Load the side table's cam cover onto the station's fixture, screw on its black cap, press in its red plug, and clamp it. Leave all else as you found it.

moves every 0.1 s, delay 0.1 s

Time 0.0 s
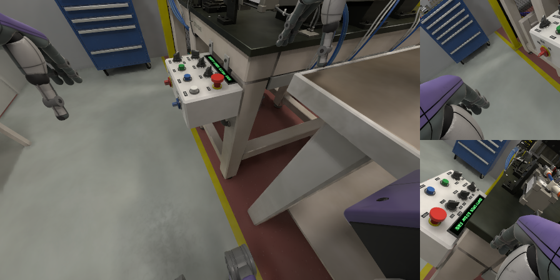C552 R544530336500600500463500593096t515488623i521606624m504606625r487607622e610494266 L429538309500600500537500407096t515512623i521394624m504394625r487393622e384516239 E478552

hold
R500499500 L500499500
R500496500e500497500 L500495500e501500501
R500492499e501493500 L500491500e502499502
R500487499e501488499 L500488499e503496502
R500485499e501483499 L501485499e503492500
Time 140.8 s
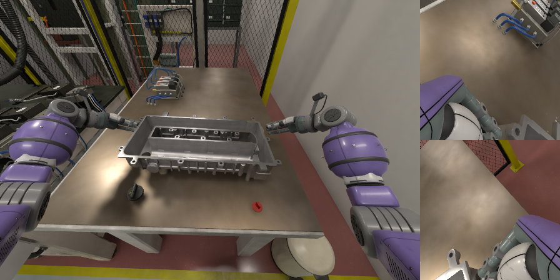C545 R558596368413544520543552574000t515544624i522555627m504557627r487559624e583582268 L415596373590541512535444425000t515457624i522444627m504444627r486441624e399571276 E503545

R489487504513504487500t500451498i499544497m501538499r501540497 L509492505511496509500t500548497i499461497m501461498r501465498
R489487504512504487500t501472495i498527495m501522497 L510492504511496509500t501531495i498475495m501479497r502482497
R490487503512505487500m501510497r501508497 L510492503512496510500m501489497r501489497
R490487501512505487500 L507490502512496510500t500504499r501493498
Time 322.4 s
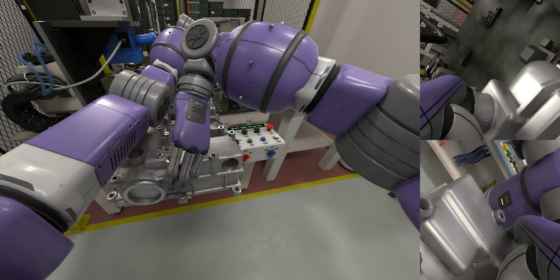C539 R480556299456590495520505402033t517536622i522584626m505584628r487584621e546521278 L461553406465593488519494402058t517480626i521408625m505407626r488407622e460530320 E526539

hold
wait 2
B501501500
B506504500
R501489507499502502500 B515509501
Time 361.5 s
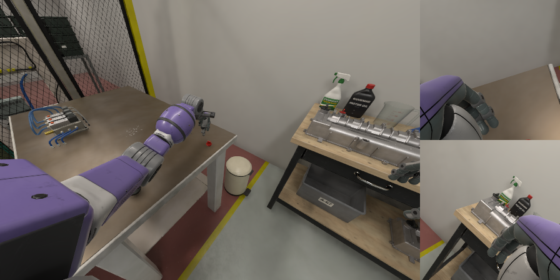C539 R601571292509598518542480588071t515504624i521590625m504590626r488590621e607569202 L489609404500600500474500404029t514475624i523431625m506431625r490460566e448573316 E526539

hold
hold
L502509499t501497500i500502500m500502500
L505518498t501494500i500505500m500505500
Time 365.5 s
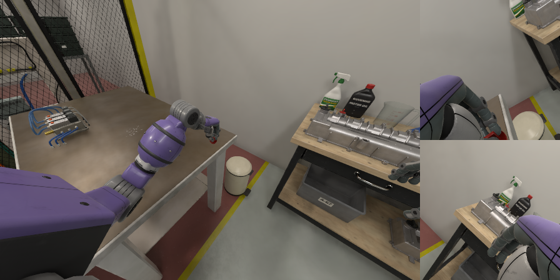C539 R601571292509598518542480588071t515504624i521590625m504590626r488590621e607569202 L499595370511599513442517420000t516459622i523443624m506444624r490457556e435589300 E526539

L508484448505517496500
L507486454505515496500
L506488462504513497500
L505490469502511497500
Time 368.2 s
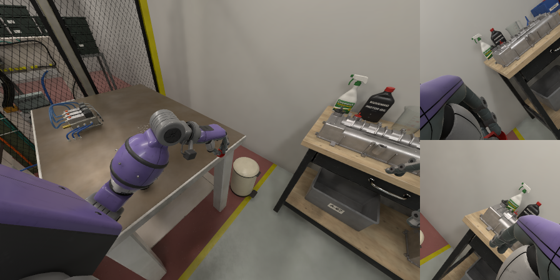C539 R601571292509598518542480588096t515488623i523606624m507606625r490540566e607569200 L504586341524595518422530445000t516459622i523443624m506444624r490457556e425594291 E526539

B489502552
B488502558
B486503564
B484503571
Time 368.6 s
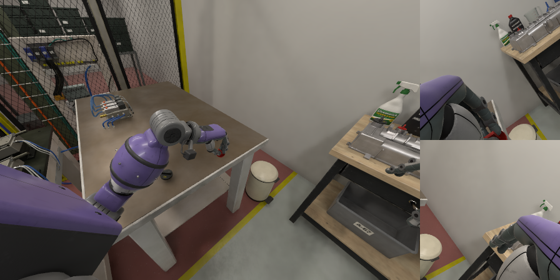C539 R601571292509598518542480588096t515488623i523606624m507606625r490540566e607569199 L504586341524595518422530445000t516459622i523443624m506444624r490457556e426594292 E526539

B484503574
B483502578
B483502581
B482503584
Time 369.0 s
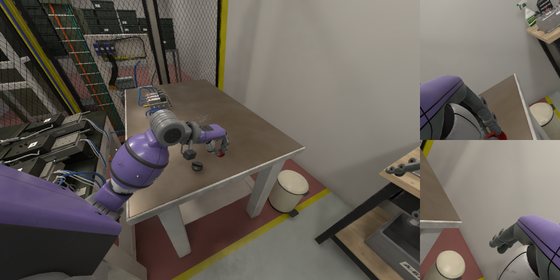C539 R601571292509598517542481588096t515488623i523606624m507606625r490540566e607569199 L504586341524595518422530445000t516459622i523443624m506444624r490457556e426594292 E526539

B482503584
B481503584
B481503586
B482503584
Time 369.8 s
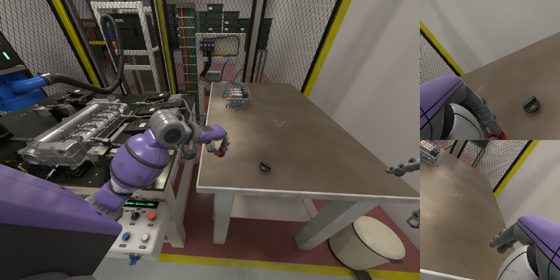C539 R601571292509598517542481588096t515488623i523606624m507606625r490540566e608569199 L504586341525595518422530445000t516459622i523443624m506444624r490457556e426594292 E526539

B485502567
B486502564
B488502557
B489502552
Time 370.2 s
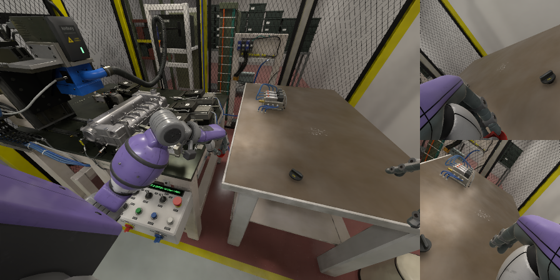C539 R601571292509598518542480588096t515488623i523606624m507606625r490540566e607569200 L504586342525595518422530445000t516459622i523443624m506444624r490457556e425594292 E526539

B491502545
B492502537
Li499505498m500503499 B494502529
B495501521
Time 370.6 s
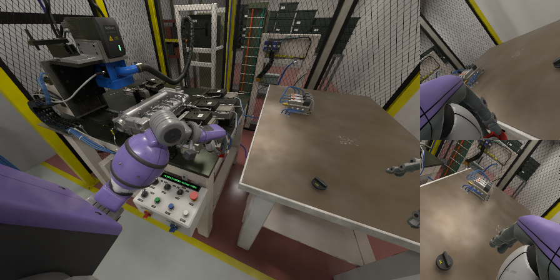C539 R601571292509598518542480588096t515488623i523606624m507606625r490540566e608569201 L504586341524595518422530445000t516459622i523443624m506444624r490457556e425594291 E526539

B497500513
hold
hold
hold
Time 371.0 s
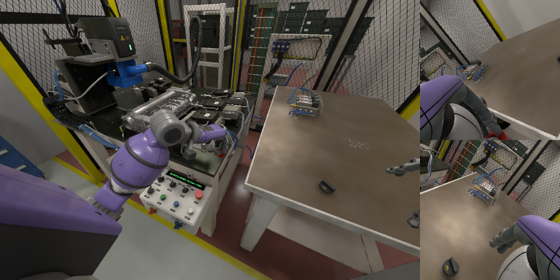C539 R601571292509598518542480588096t515488623i523606624m507606625r490540566e607569202 L504586342524595518422530445000t515459622i523444624m506443624r490457556e424594290 E526539

hold
hold
hold
hold
R504508508499502501500t500508501i500497501m500496500
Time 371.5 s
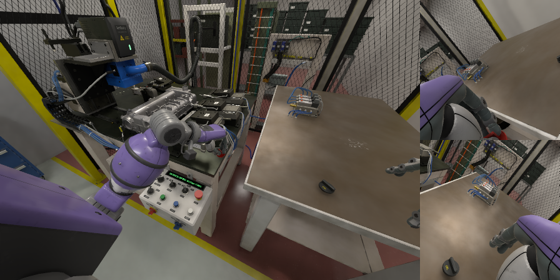C539 R601571292509598518542480588096t515488623i523606624m507606625r490540566e607569202 L504586342524595518422530445000t515459622i523444624m506443624r490457556e424594290 E526539

R508517516498504501500t500510501i500491501m500490500
R512524523497505502500i500489501m500487500
R514527525497505502500t500507500m500494500
R515530528497506502500i500496500m500495501
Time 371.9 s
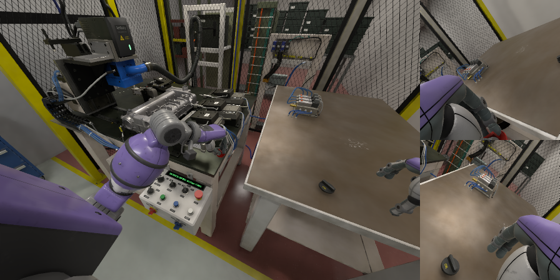C539 R604578299507599514548485587082t515498624i523596626m507595625r490540566e606572206 L504586341524595518422530445000t515459622i523444624m506443624r490457556e424594290 E526539

R515532530496507502500t500506500i500499500
R516533531496507503500t500501500i500498500m500498500
R516533531496507502500
R517532531497507502500
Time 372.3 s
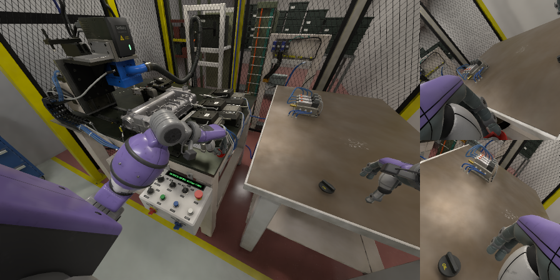C539 R611592311504600507556492582075t515503624i523593625m507592625r490540566e602576217 L504586341524595518422530445000t515459622i523444624m506443624r490457556e424594290 E526539

R516532530497507502500
R514529527497507502500
R512524522498506501500
R510519518499504501500
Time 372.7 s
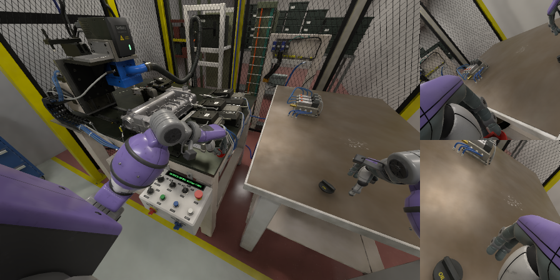C539 R617605322501600501564499577075t515502624i523592625m507592625r490540566e597579230 L504586341524595518422530445000t515459622i523444624m506443624r490457556e424594290 E526539

R508514513499503501500
R504507507
hold
R500500501
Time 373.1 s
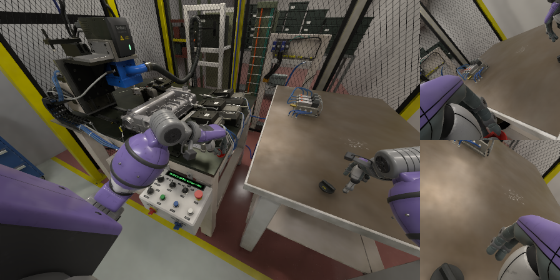C539 R620610327499600500567501574075t515502624i523592625m507592625r490540566e595579236 L504586341524595518422530445000t515459622i523444624m506443624r490457556e424594290 E526539

R500500500
R500501501
R497508503
R494517506
R492525509
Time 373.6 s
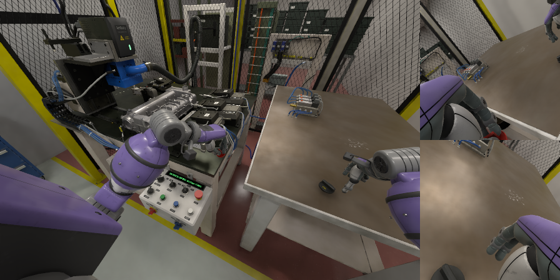C539 R619611328500600500567500574075t515502624i523592625m507592625r490540566e594579236 L504586342524595518422530445000t515459622i523444624m506443624r490457556e424594290 E526539

R491529510
R491527510
R493522508
R495516506
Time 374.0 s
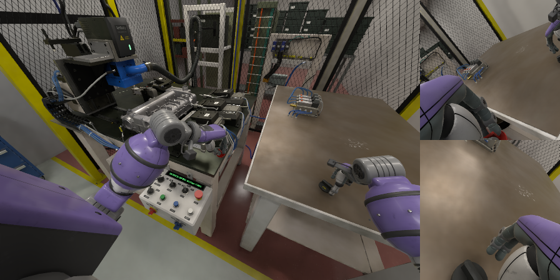C539 R616622331499600500567501574075t515502624i523592625m507592625r490540566e590582239 L504586341524595518422530445000t515459622i523444624m506443624r490457556e424594290 E526539

R496511504
R498506502 Lt500493497i500504499
R499503501500500499500
hold
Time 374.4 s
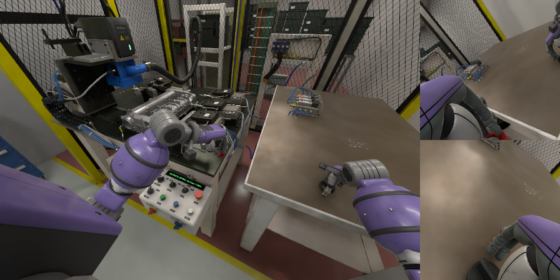C539 R614627333500600500567500574075t515502624i523592625m507592625r490540566e587584240 L504586341524595518422530445000t515459622i523444624m506443624r490457556e424594290 E526539

Rt500504500i500498500m500497500
Rt500506500i500495500m500495500
Rt500506500m500495500
Rt500506500i500495500m500495500
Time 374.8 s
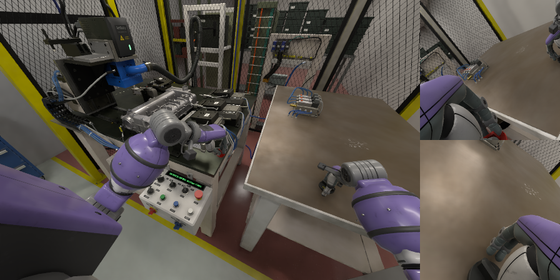C539 R614627334501600500567500574070t515505624i523590625m507590625r490540566e587584240 L504586342524595518422530445000t515459622i524444625m506443624r490457556e424594290 E526539

Rt500505500i500495500m500495500
Rt500505500i501495500m500495500
Rt500504500i501495500m500495500
Rt500504500i500495500m500495500
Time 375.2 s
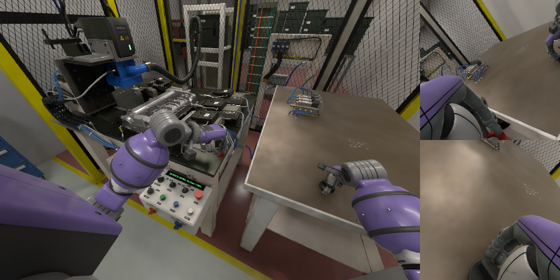C539 R614627334500600500567500574057t515512624i523584625m507583625r490540566e587584240 L504586341524595518422530445000t515459622i524444625m506443624r490457556e424594290 E526539

Rt500504500i500495500m500495500
Rt500499500i500495500m499500500
Ri500495500m500501500
Rt500504500i500499500m500498500
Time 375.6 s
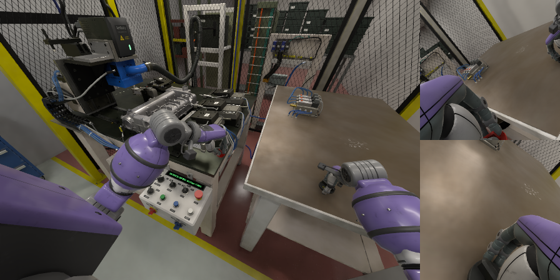C539 R614627334500600500567500574051t515513624i524578626m506580625r490540566e587584240 L504586341524595518422530445000t515459622i524444625m506443624r490457556e424594290 E526539

Rt500511499i499498499m500495499r500500498
Rt501516498i499496499m500493498r500500497
R500499500i499494499
R500494500i500493500m500493499r500500497
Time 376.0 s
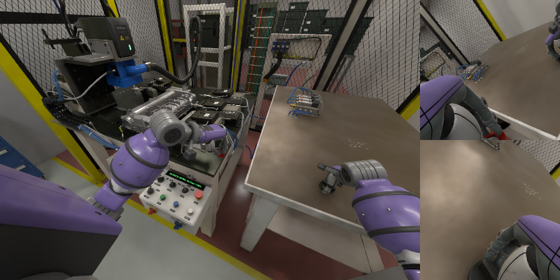C539 R614627334500600500567500574048t515515624i524578625m506579625r490540564e587584240 L504586341524595518422530445000t515459622i524444625m506443624r490457556e424594290 E526539

R500488500r500500497
R500480500i499493499
R500474500r500501497
R501469500
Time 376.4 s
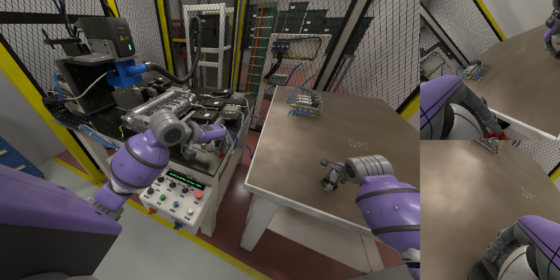C539 R614621334501600500567500574048t515515624i524577625m506579625r490540561e588583241 L504586341524595518422530445000t515459622i524444625m506443624r490457556e424594290 E526539

R501469499e509488503
R500472500r500501498
R500479500
R500488500
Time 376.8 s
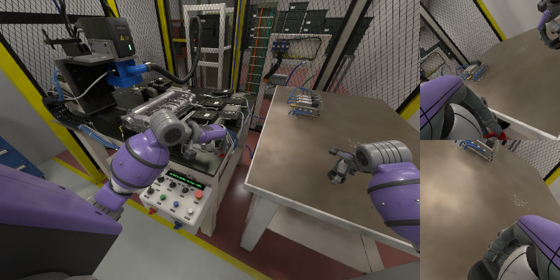C539 R614609334501600500567499574048t515515624i524577625m506579625r490542558e591579242 L504586342524595518422530445000t515459622i524444625m506443624r490457556e424594290 E526539

Rr500501498
Lt501493498i499505498m500504498
hold
R500500498
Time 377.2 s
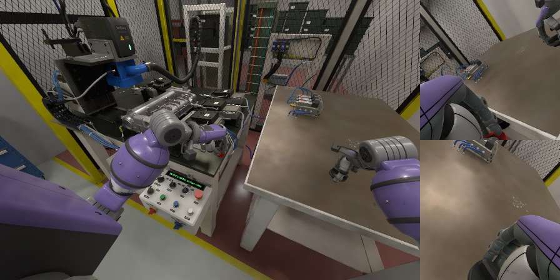C539 R614607333500600500567500574048t515515624i524577625m506579625r490543556e592578242 L504586342524595518422530445000t516459622i523444624m506444624r490457556e424594290 E526539

R500497487500499500500
R502494474500498500500
R503491462500497500500
R503489456500496501500
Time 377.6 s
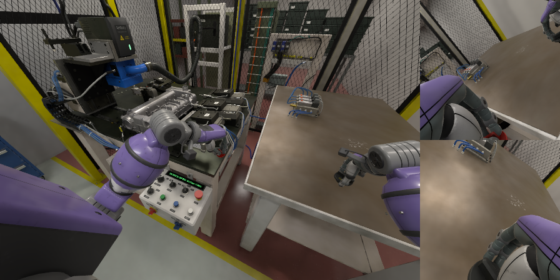C539 R614605326501600500566499576048t515515624i524577625m506579625r490543555e594579237 L504586342524595518422530445000t516459623i523444624m506444624r490457556e424594290 E526539

R503488452500495501500
R503488448500495500500
R503488446500495500500
R503487447500495501500
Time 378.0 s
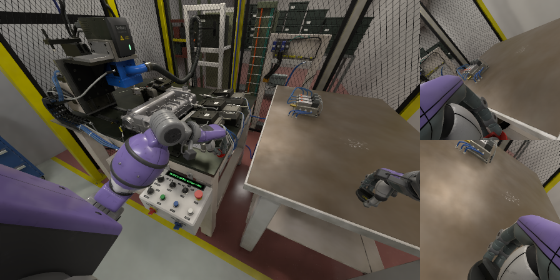C539 R616600306501600501560498580048t515515624i524577625m506579625r490543555e600579217 L504586342524595518422530445000t516459623i523444624m506444624r490457556e424594290 E526539

R504487447500495501500e513477443
R504487447499495501500
R503488449499495501500e504471443
R502487450500495500500e493482447
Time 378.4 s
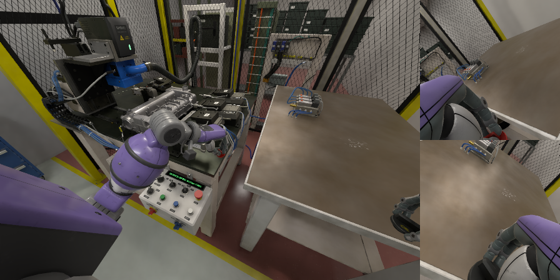C539 R617595283501600501554498584048t515515624i524577625m506579625r490543555e605570193 L504586341524595517422530445000t516459623i523444624m506444624r490457556e423594290 E526539

R502487450500495500500e482498453
R503487449500496501500e474512460
R504488447499496501500
R505489446499496500500
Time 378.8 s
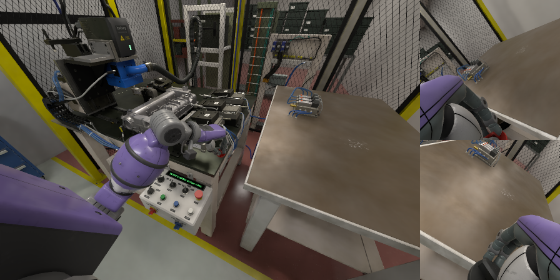C539 R618589262500600502549498587048t515515624i524577625m506579625r490543555e599569173 L504586342524595517422530445000t516459623i523444624m506444624r490457556e424593290 E526539

R505487446499495500500
R504487446499495500500
R504487446499495500500
R504488447500496500500
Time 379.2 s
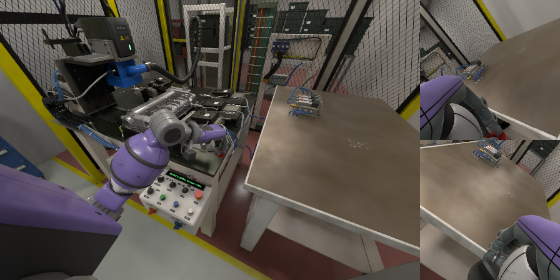C539 R620584240501600502542497591048t515515624i524577625m506579625r490543555e585576162 L504586342524595518422530445000t516459623i523444624m506444624r490457556e424594290 E526539

R504488447500496501500
R504488447499495501500
R504488447499495501500e484495484
R503488447500496500500e481485476
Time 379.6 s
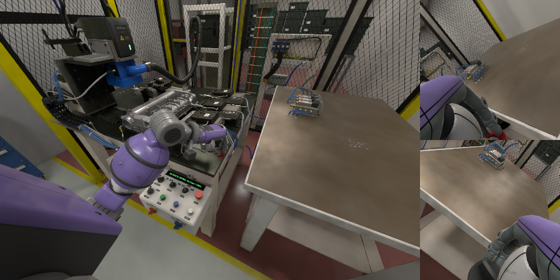C539 R621578218501600503535497593048t515515624i524577625m506579625r490543555e575579156 L504586342524595518422530445000t516459623i523444624m506444624r490457556e424594290 E526539

R503489453500496500500e482482475
R503490458499496500500e485479477 Le499500500
R503493468e490484485
R502494475500498501500e491488488
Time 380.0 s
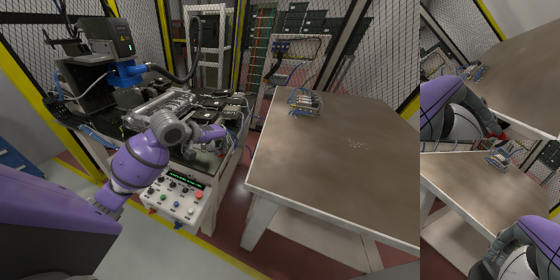C539 R622574199501600503530497595048t515515624i524577625m506579625r490543555e568573147 L504586342524595518422530445000t516459623i523444624m506444624r490457556e424593290 E526539

R501496486e495490492
Re497496496
hold
hold
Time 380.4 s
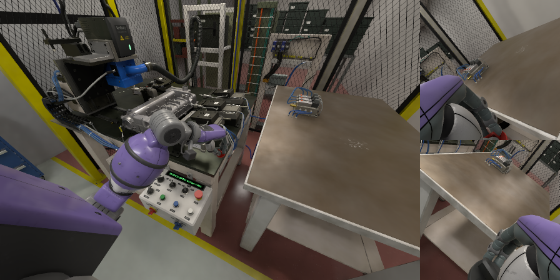C539 R622573194500600503528497596048t515515624i524577625m506579625r490543555e566569143 L504586341524595518422530445000t516459623i523444624m506444624r490457556e423593290 E526539

hold
Le510507495
Lt502492497e522514491
Le528516489
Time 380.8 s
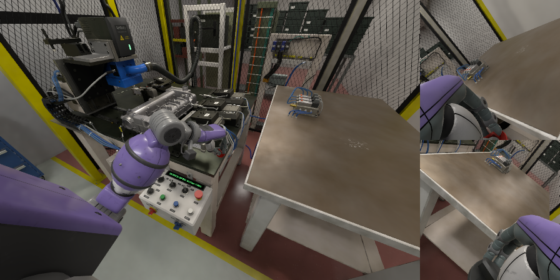C539 R622573194500600503529497596048t515515624i524577625m506579625r490543555e566569143 L504586341525595518422530445000t516459623i523444624m506444624r490457556e425595289 E526539

Le529515490
Le525511492
hold
hold
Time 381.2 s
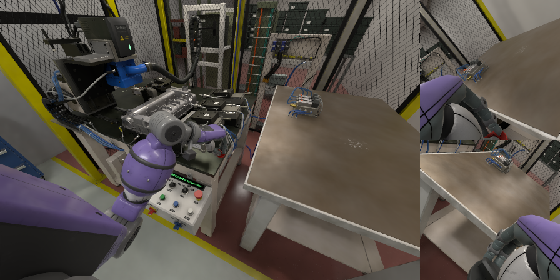C539 R622573194500600503529497596048t515515624i524577625m506579625r490543555e566569143 L504586341525595517422530445000t516459622i523444624m506444624r490457556e436601285 E526539

hold
hold
B501503505
B502507512
B503511519
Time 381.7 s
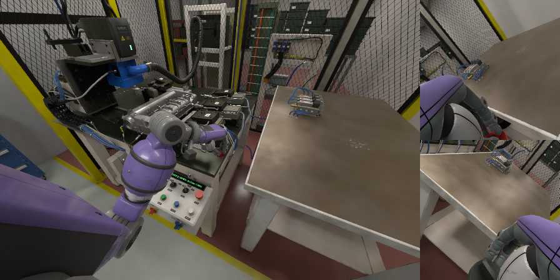C539 R622573195500600503529497596048t515515624i524577625m506579625r490543555e565569143 L504586342524595518422530445000t516459622i523444624m506444624r490457556e437601285 E526539

Rt500513498m500493498 B504515526
B504519534
B505523540
B506527547
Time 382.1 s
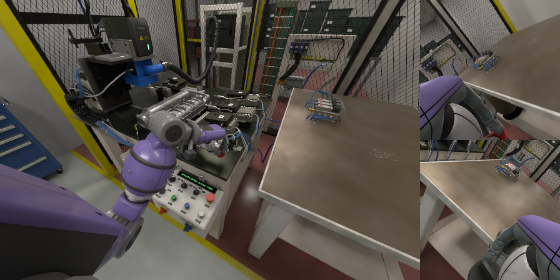C539 R622573194500600503529497596048t515515624i524577625m506578625r490543555e565569141 L504586342524595518422530445000t516459622i523444624m506444624r490457556e439601285 E526539

B507529552
B507532557
B507534560
B508537564
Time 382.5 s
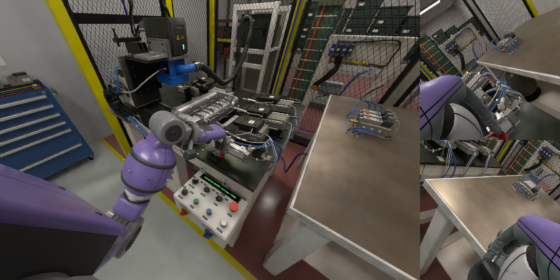C539 R622573194500600503529497596048t515515624i524577625m506578625r490543555e565569140 L504586341524595518422530445000t516459622i523444624m506444624r490457556e439601285 E526539

B508539568
B508540569
B508540570
B508540571
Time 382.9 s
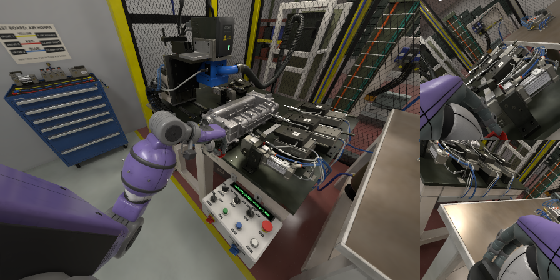C539 R622573194500600503529497596048t515515624i524577625m506578625r490543555e566569139 L504586341524595517422530445000t516459622i523444624m506444624r490457556e440601284 E526539

B508540571
B508539569
B508537565
B508536564
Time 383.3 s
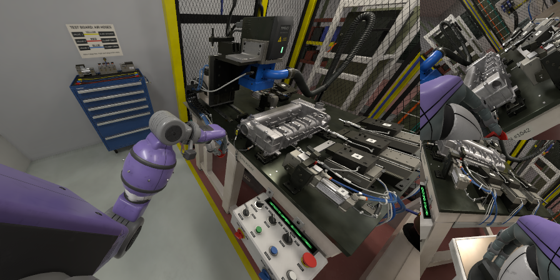C539 R622573194500600503529497596048t515515624i524577625m506578625r490543555e566569139 L504586341524595517422530445000t516459622i523444624m506444624r490457556e440601284 E526539

B507534559
B507531555
B506528550
B506525545
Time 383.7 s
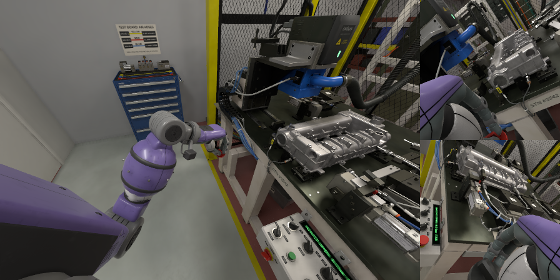C539 R622573194500600503529497596048t515515624i524577625m506578625r490543555e566569140 L504586341525595518422530445000t516459622i523444624m506444624r490457556e439601285 E526539

B505522539
B504518532
B503514524
Lt500492497m500504499 B503510517
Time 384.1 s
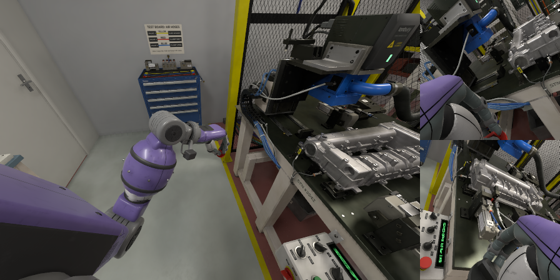C539 R622573194500600503529497596048t515515624i524577625m506578625r490543555e566569142 L504586341524595517422530445000t516459622i523444624m506444624r490457556e438601284 E526539

B502505509
B502502505
B508501507
B517502516
